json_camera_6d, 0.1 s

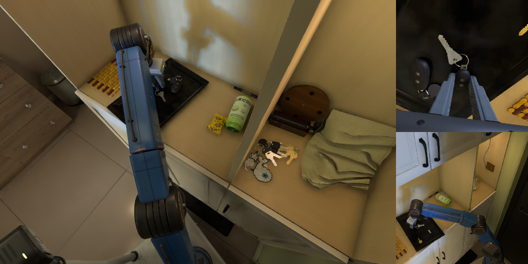R -172 -209 816, 10 20 97, -98 -15 13, 28. Camera 636, -5 -46 -88
{"arm": {"position": [-0.172, -0.209, 0.816], "rotation": [-0.172, 0.968, -0.183, -0.980, -0.150, 0.128], "gripper": 0.028}}

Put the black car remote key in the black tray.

{"arm": {"position": [-0.172, -0.209, 0.816], "rotation": [-0.172, 0.968, -0.183, -0.980, -0.150, 0.128], "gripper": 0.047}}
